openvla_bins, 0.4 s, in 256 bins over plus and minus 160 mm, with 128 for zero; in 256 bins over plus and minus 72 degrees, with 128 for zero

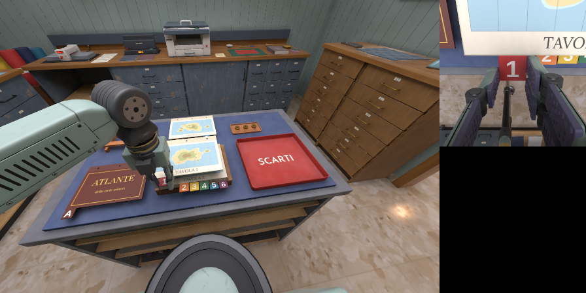R -165 101 426, 1 71 70, 99 -12 11, 29. Base. Camera 1350, 0 -71 -71

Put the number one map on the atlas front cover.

61 137 118 128 128 128 42 128 128 128
